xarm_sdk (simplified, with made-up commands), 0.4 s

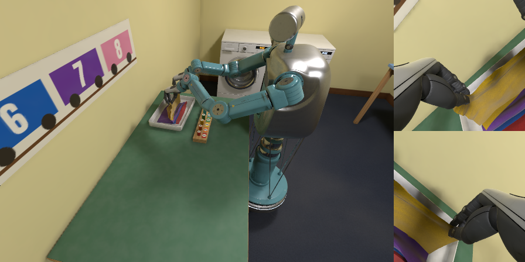R 693 -133 131, 17 0 -99, 99 -2 17, 0, tips 15 35 125, 21 49 125, 4 51 125. L 675 61 150, 18 0 -98, -98 1 -18, 0, tips 15 -39 125, 23 -50 126, 5 -49 126. Base. Camera 285 1032 818, 17 -73 -66, -97 -23 1
right.set_servo_cartesian([693.0, -132.8, 131.5, 170.2, -0.1, 88.8])
right.set_gripper_position(0)
right.move_thumb(15.0, 35.3, 124.7)
right.move_index(21.2, 48.8, 125.1)
right.move_middle(3.7, 50.6, 124.8)
left.set_servo_cartesian([675.2, 61.2, 150.0, -169.8, -0.1, -90.6])
left.set_gripper_position(0)
left.move_thumb(15.0, -39.2, 125.3)
left.move_index(23.1, -50.0, 125.6)
left.move_middle(4.8, -49.4, 125.7)
base.move(0.0, 0.0, 0.0)

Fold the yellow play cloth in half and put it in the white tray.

right.set_servo_cartesian([696.2, -133.5, 129.6, 169.1, -0.3, 88.9])
right.move_thumb(15.9, 50.7, 119.7)
right.move_index(19.9, 40.6, 121.5)
right.move_middle(4.1, 46.6, 122.8)
left.set_servo_cartesian([680.3, 61.3, 147.6, -168.7, 0.1, -90.6])
left.move_thumb(16.7, -56.9, 118.9)
left.move_index(20.2, -38.7, 120.4)
left.move_middle(4.9, -44.6, 123.4)
base.move(-0.1, 0.2, 0.0)
